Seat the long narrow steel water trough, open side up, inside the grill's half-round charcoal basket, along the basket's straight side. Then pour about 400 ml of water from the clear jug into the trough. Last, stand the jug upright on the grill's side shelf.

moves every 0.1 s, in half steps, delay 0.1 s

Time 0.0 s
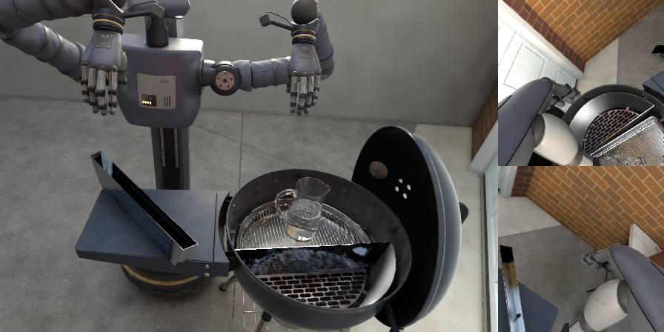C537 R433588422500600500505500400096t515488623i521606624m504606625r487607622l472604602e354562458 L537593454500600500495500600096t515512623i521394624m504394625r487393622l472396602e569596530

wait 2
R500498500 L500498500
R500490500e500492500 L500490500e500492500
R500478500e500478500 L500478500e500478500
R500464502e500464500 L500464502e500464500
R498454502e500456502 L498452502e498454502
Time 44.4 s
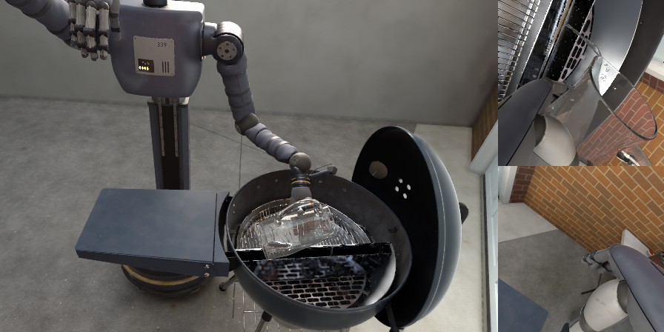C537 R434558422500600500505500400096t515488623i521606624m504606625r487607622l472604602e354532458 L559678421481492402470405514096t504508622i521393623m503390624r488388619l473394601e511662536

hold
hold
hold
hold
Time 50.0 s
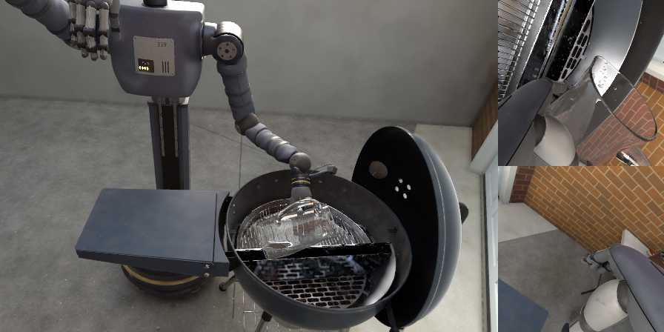C537 R434558422500600500505500400096t515488623i521606624m504606625r487607622l472604602e354532458 L559678421481492402470405514096t504508622i522393623m504390625r488388619l473394601e511662536

hold
hold
hold
hold
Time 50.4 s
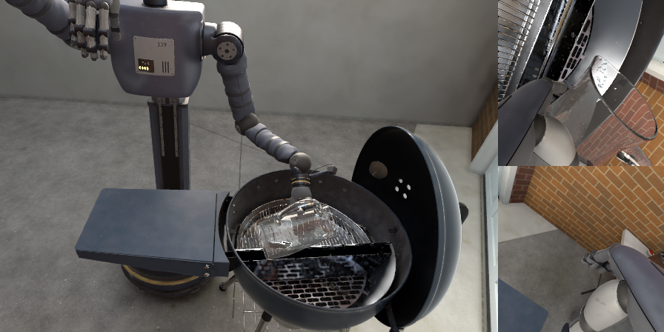C537 R434558422500600500505500400096t515488623i521606624m504606625r487607622l472604602e354532458 L559678421481492402470405514096t505508622i522393623m504390625r488388619l473395601e511662536

hold
hold
hold
hold
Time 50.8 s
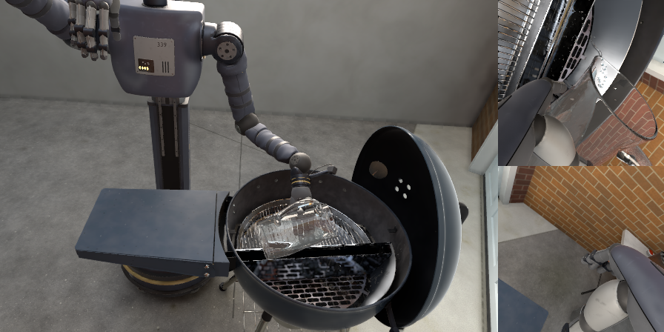C537 R434558422500600500505500400096t515488623i521606624m504606625r487607622l472604602e354532458 L559678421481492402471405514096t505508622i522393623m504390625r488388619l473395601e511662536

hold
hold
hold
hold
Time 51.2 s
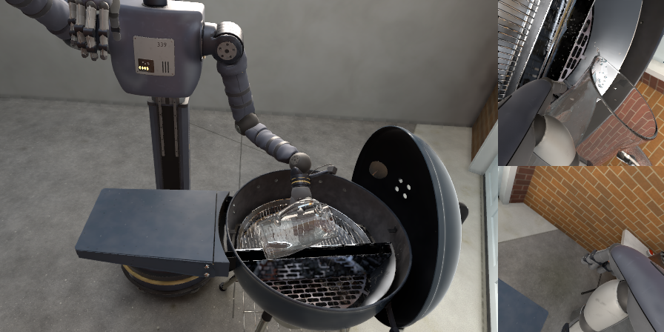C537 R434558422500600500505500400096t515488623i521606624m504606625r487607622l472604602e354532458 L559678421481492402470405514096t505508622i522393623m504390625r488388619l473395601e511662536

hold
hold
hold
hold
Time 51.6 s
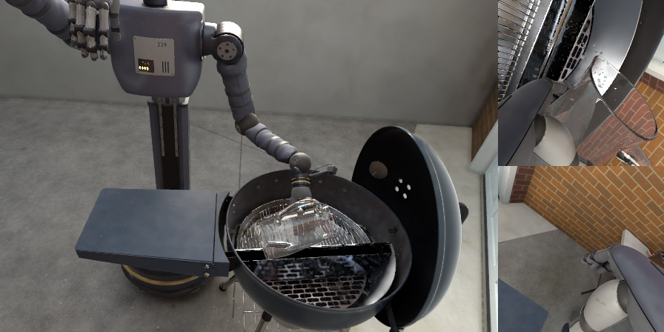C537 R434558422500600500505500400096t515488623i521606624m504606625r487607622l472604602e354532458 L559678421481492402470405514096t505508622i522393623m504390625r488388619l473395601e511662536

hold
hold
hold
hold
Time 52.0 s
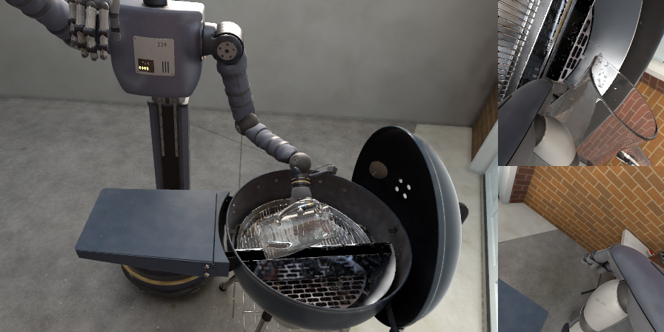C537 R434558422500600500505500400096t515488623i521606624m504606625r487607622l472604602e354532458 L559678421481492402471405514096t505508622i522393623m504390625r488388619l473395601e511662536

hold
hold
hold
hold
